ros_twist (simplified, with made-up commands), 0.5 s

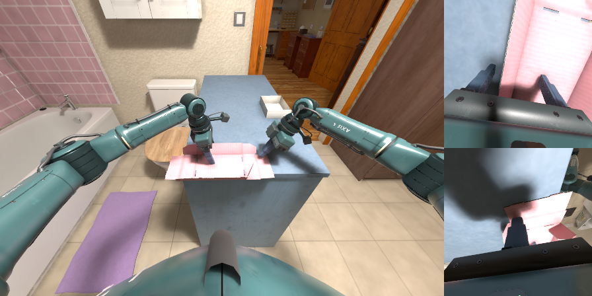R 531 -154 886, -2 48 -88, -100 -2 1, 0. L 546 40 878, 7 -22 -97, -100 -3 -7, 85. Base. Head 0 42. Camera 111 0 1289, 74 0 -67, 0 -100 0

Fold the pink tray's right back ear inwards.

right_twist: {linear: {x: 0.103, y: 0.042, z: -0.003}, angular: {x: 0.01, y: 0.10, z: 0.06}}
right_gripper: {position: 0.000}
left_twist: {linear: {x: 0.000, y: 0.000, z: 0.000}, angular: {x: 0.00, y: 0.00, z: 0.00}}
left_gripper: {position: 0.086}
cmd_vel: {linear: {x: 0.000, y: 0.000}, angular: {z: 0.000}}
head: {pan: 0.00, tilt: 0.00}
